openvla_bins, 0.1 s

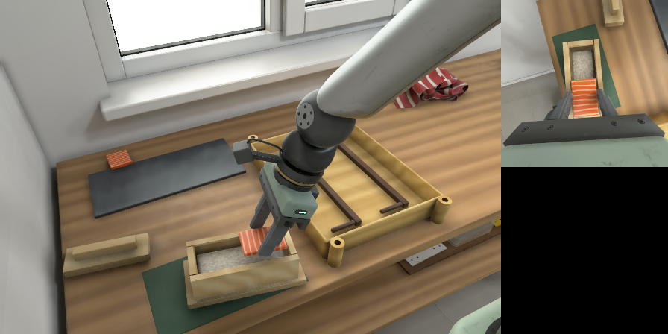R 18 110 611, -36 78 52, -22 -61 76, 48. Base. Camera 1384, -3 -78 -63

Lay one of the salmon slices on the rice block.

128 128 128 128 128 128 107 128 128 128
